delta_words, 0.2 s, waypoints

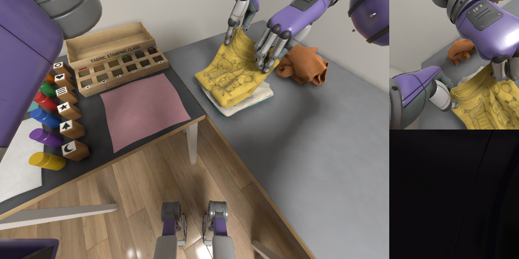R 184 217 298, -17 98 -10, -85 -19 -50, 3, tips 16 33 125, 22 50 126, 4 52 126, -13 47 121. L 115 217 415, -16 98 -11, -81 -19 -55, 4, tips 8 -33 125, 22 -51 126, 10 -53 127, -12 -48 122. Base. Head 0 62. Camera 362, 0 88 47, 100 0 0

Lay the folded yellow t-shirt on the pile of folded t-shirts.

R right 3 down 5 away 1 tipaway 1 cw 1 tipright 1 close 3t504537483i496479490m501490495r501497499 L right 3 down 5 away 3 close 4t511463484i498519491m496514492r499501499 B500500500
